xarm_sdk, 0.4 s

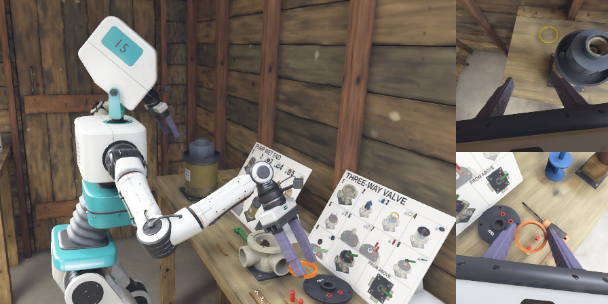R 416 -659 122, 30 -46 -83, -83 -55 0, 70. L 370 363 261, 50 13 -86, 25 -97 0, 82. Base. Camera -159 -1420 656, 40 88 -25, 91 -41 2
right.set_servo_cartesian([416.2, -658.9, 122.1, 179.7, -33.5, -56.3])
right.set_gripper_position(463)
left.set_servo_cartesian([370.5, 362.5, 261.3, 179.9, -31.0, 14.6])
left.set_gripper_position(544)
base.move(0.0, 0.0, 0.0)

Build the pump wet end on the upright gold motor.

right.set_servo_cartesian([450.9, -572.3, 157.1, 180.0, -33.2, -49.2])
right.set_gripper_position(399)
left.set_servo_cartesian([370.5, 362.5, 261.2, 179.8, -31.0, 14.6])
